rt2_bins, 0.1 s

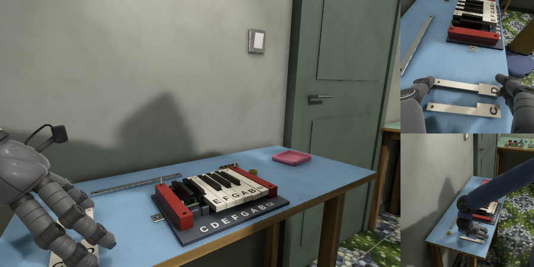R 685 -605 830, -57 -11 -81, -24 97 4, 138, tips 0 -83 177, 15 71 179, -15 84 177. Base. Camera 608 -241 1047, -33 -92 -20, -94 34 -1

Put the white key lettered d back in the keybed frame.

0 128 128 137 128 128 128 49 128 128 128 128 128 128 128 128 128 128 128 128
